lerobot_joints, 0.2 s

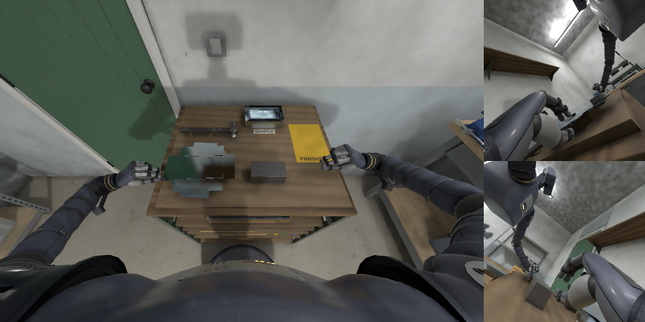R joints 46 59 -80 58 4 99 55, 440 -305 115, -1 90 -43, 0 43 90, 20, tips 15 29 124, 24 64 125, 6 65 126, -10 40 66, -21 39 59. L joints 5 50 -17 63 156 -90 -115, 421 329 60, 24 -85 -47, -13 45 -88, 20, tips 15 -29 125, 24 -64 126, 6 -65 125, -10 -40 66, -22 -39 60. Torso joints 795. Base. Head 0 56. Camera 121 0 615, 56 0 -83, 0 -100 0
{"right_j1.pos": 45.9, "right_j2.pos": 59.0, "right_j3.pos": -80.3, "right_j4.pos": 57.8, "right_j5.pos": 4.3, "right_j6.pos": 98.6, "right_j7.pos": 54.9, "right_grip.pos": 21, "right_thumb_x.pos": 15.3, "right_thumb_y.pos": 29.3, "right_thumb_z.pos": 124.0, "right_index_x.pos": 23.8, "right_index_y.pos": 64.1, "right_index_z.pos": 125.2, "right_middle_x.pos": 6.2, "right_middle_y.pos": 64.6, "right_middle_z.pos": 125.7, "right_ring_x.pos": -10.2, "right_ring_y.pos": 39.9, "right_ring_z.pos": 66.0, "right_little_x.pos": -21.1, "right_little_y.pos": 38.9, "right_little_z.pos": 59.3, "left_j1.pos": 4.6, "left_j2.pos": 49.8, "left_j3.pos": -16.6, "left_j4.pos": 63.0, "left_j5.pos": 155.7, "left_j6.pos": -89.6, "left_j7.pos": -115.1, "left_grip.pos": 21, "left_thumb_x.pos": 15.4, "left_thumb_y.pos": -29.0, "left_thumb_z.pos": 124.6, "left_index_x.pos": 23.8, "left_index_y.pos": -64.2, "left_index_z.pos": 125.8, "left_middle_x.pos": 5.8, "left_middle_y.pos": -64.7, "left_middle_z.pos": 125.5, "left_ring_x.pos": -10.2, "left_ring_y.pos": -39.8, "left_ring_z.pos": 66.3, "left_little_x.pos": -21.5, "left_little_y.pos": -38.8, "left_little_z.pos": 59.6, "t1.pos": 795.4, "forward.pos": 0.0, "left.pos": 0.0, "turn_left.pos": 0.0, "pan.pos": 0.1, "tilt.pos": 56.0}

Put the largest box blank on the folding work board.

{"right_j1.pos": 45.9, "right_j2.pos": 59.0, "right_j3.pos": -80.3, "right_j4.pos": 57.9, "right_j5.pos": 4.3, "right_j6.pos": 98.6, "right_j7.pos": 54.9, "right_grip.pos": 21, "right_thumb_x.pos": 15.2, "right_thumb_y.pos": 28.5, "right_thumb_z.pos": 124.0, "right_index_x.pos": 23.8, "right_index_y.pos": 64.3, "right_index_z.pos": 125.3, "right_middle_x.pos": 7.0, "right_middle_y.pos": 64.2, "right_middle_z.pos": 125.0, "right_ring_x.pos": -10.3, "right_ring_y.pos": 40.1, "right_ring_z.pos": 66.3, "right_little_x.pos": -21.0, "right_little_y.pos": 38.8, "right_little_z.pos": 59.9, "left_j1.pos": 4.1, "left_j2.pos": 46.3, "left_j3.pos": -13.3, "left_j4.pos": 64.3, "left_j5.pos": 151.8, "left_j6.pos": -88.6, "left_j7.pos": -113.4, "left_grip.pos": 16, "left_thumb_x.pos": 15.4, "left_thumb_y.pos": -32.5, "left_thumb_z.pos": 124.6, "left_index_x.pos": 23.8, "left_index_y.pos": -59.7, "left_index_z.pos": 125.8, "left_middle_x.pos": 6.8, "left_middle_y.pos": -61.2, "left_middle_z.pos": 125.5, "left_ring_x.pos": -10.5, "left_ring_y.pos": -39.8, "left_ring_z.pos": 66.8, "left_little_x.pos": -20.7, "left_little_y.pos": -38.8, "left_little_z.pos": 59.2, "t1.pos": 794.9, "forward.pos": 0.2, "left.pos": 0.0, "turn_left.pos": 0.0, "pan.pos": 0.1, "tilt.pos": 55.9}
